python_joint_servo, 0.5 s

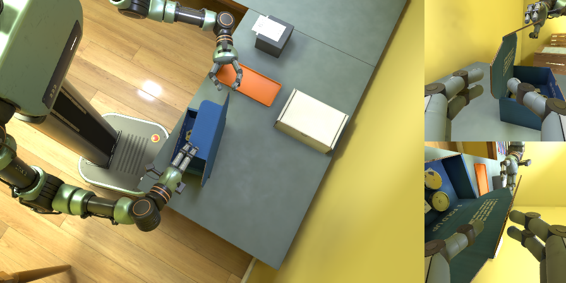R joints -2 13 106 79 -77 -67, 463 -86 229, 26 90 -35, 15 32 94, 31, tips 0 -24 145, 12 26 146, -12 23 146. L joints 10 21 65 110 -82 -20, 512 186 171, 29 -96 -5, -95 -28 -11, 30, tips 0 24 145, 12 -23 146, -12 -23 147. Torso joints 827. Base. Camera 594 -303 1198, -8 27 -96, 97 25 -1
right.servo_j([-0.035, 0.234, 1.856, 1.374, -1.345, -1.163])
right.gripper.move(0.031)
right.move_thumb(0.000, -0.024, 0.145)
right.move_index(0.012, 0.026, 0.146)
right.move_middle(-0.012, 0.023, 0.146)
left.servo_j([0.166, 0.365, 1.137, 1.922, -1.425, -0.351])
left.gripper.move(0.030)
left.move_thumb(0.000, 0.024, 0.145)
left.move_index(0.012, -0.023, 0.146)
left.move_middle(-0.012, -0.023, 0.147)
torso.move(0.827)
base.move(0.000, 0.000, 0.000)

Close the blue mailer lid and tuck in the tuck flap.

right.servo_j([0.043, 0.461, 1.814, 1.503, -1.423, -1.461])
right.gripper.move(0.030)
right.move_thumb(0.000, -0.024, 0.146)
right.move_index(0.012, 0.023, 0.147)
left.servo_j([0.217, 0.445, 1.293, 1.716, -1.479, -0.898])
left.gripper.move(0.031)
left.move_thumb(0.000, 0.025, 0.145)
left.move_middle(-0.012, -0.024, 0.146)
